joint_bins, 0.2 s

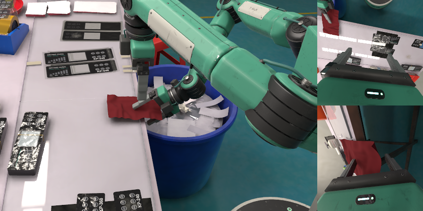R joints 54 73 -93 123 -5 -51 4, 547 -361 723, 82 -1 -58, -58 0 -82, 89. L joints 119 8 -98 69 -62 97 -119, 616 -27 1121, 0 0 -100, 0 100 0, 110. Torso joints 526. Camera 725 739 1679, -16 -76 -63, -99 15 7

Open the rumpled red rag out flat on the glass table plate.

128 129 131 131 121 126 131 150 128 128 128 128 128 128 128 255 128
